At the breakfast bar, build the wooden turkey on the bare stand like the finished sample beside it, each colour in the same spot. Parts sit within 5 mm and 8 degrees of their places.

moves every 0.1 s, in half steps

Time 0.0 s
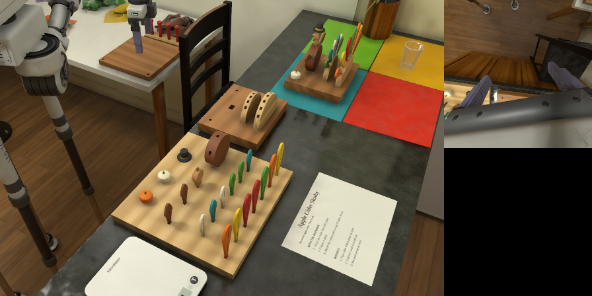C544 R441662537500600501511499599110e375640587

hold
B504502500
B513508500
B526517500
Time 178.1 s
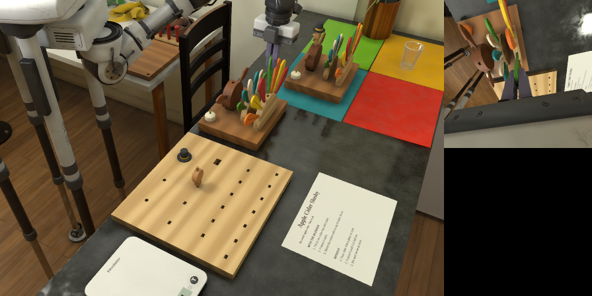C544 R535658499497600494587500451005e482633566

hold
R500500500
hold
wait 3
R502504500
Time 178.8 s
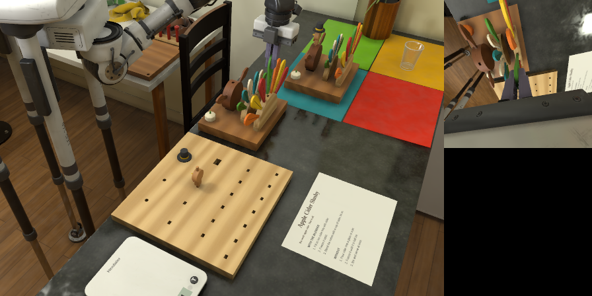C544 R535658499497600494587500451005e482633567

R502506500
R502510500
R500510500
R500510500
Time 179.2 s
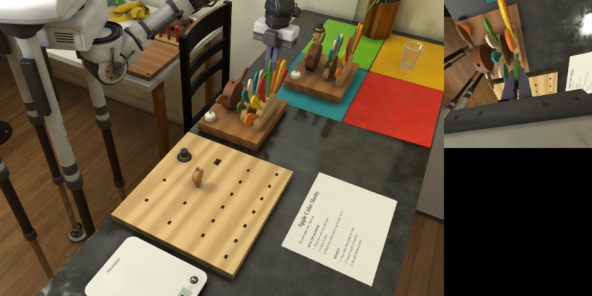C544 R535660499497600494587500451005e482634567

R500510500
R500510500
R500510500
R500510500
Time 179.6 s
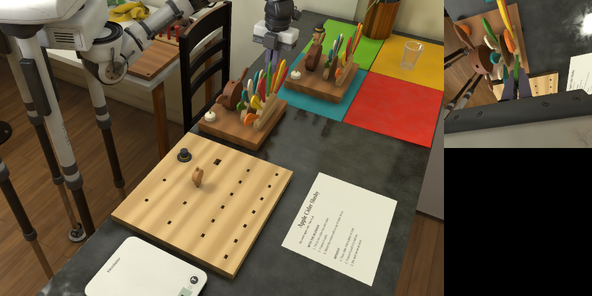C544 R535663499497600494587500451005e482635568

R500510500
R500510500
R500510500
R500510500
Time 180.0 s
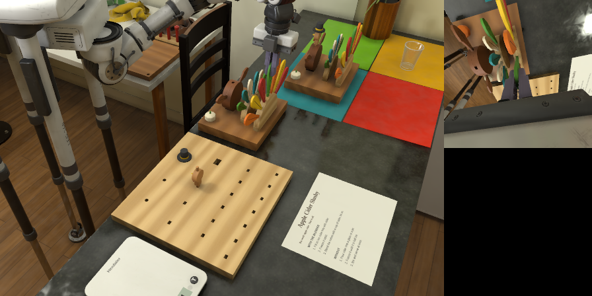C544 R535665499497600494587500451005e482636568

R500510500e503512503
R500510500
R500508500
R500504500
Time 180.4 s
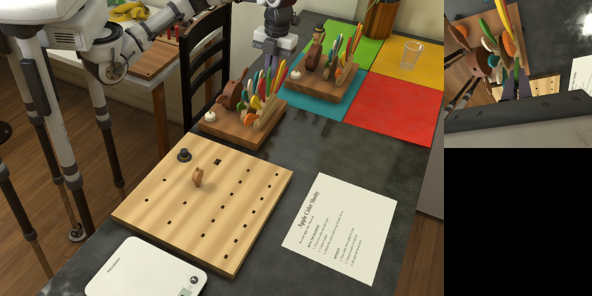C544 R535666499497600494587500451005e482638569

hold
hold
R500500500500500500517
hold
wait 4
